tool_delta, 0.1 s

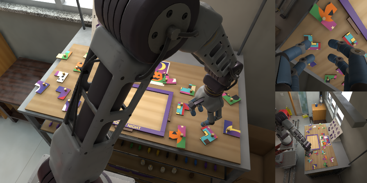R 237 656 409, 0 100 0, -52 0 86, 35, tips 18 -28 146, 18 23 146, -18 23 146, -18 -23 146. Base. Camera 1677, -1 78 63, 100 1 0

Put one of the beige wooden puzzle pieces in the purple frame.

R511502515500500513498t500502500i500499500m500499500r500501500
